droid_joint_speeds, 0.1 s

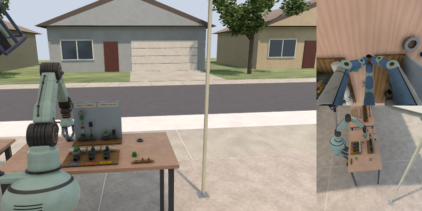R joints -3 24 104 -1 41 35, 464 29 75, 0 0 -100, 86 -51 0, 5, tips 0 -11 147, 10 5 146, -8 5 147. Torso joints 160. Base. Camera -1206 -464 685, 97 -8 -23, -9 -100 -1

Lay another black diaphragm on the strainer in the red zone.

[0.34, -0.50, 0.61, 0.10, -0.11, -0.41, 1.00, 0.000, 0.000, 0.000, 0.000, 0.000, 0.000, 0.000, 0.000, 0.000, 0.000, 0.000, 0.000, 0.00]
